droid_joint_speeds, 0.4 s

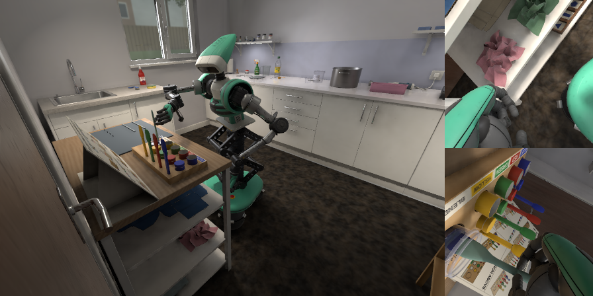R joints 99 11 -88 101 13 -46 -6, 570 204 1003, 97 12 -23, -12 99 -1, 1, tips 18 34 106, 19 56 108, 7 44 64, -10 43 56, -22 42 51. L joints -42 28 9 117 25 -52 7, 173 334 515, -43 0 -90, -90 0 43, 12, tips 17 -28 107, 18 -67 108, 6 -43 74, -10 -40 66, -22 -39 59. Torso joints 167. Base. Camera 669 1226 1347, -38 -80 -46, -90 44 -3

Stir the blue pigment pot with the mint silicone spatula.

[0.03, 0.01, -0.03, -0.17, 0.04, 0.18, -0.02, 1.00, 0.000, 0.000, 0.000, 0.000, 0.000, 0.000, 0.000, 0.000, 0.000, 0.000, 0.000, 0.000, 0.000, 0.000, 0.000, 0.01, 0.00, -0.01, -0.02, 0.00, 0.01, 0.00, 0.87, 0.000, 0.000, 0.000, 0.000, 0.000, 0.000, 0.000, 0.000, 0.000, 0.000, 0.000, 0.000, 0.000, 0.000, 0.000, 0.003, 0.000, 0.000, 0.000]
